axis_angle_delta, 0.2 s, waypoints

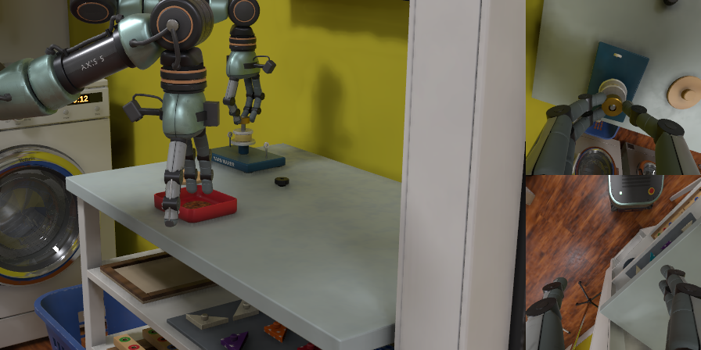R 518 -194 159, 0 0 -100, 0 100 0, 126, tips 0 -75 146, 12 74 147, -12 74 147. L 436 601 108, 0 0 -100, -46 -89 0, 20, tips 0 20 145, 12 -18 146, -12 -18 147. Base. Camera 816 -1285 503, -17 95 -27, 98 18 0

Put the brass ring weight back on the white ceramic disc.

right position: 0.0 0.0 0.0; rotation: 0.63 -0.77 -0.04 0.1
left position: -0.1 0.0 -1.2; gripper: 0.5; thumb: 0.0 -1.4 -0.5; index: 0.0 0.9 -0.3; middle: 0.0 1.2 -0.4
base: 0.0 0.0 0.0
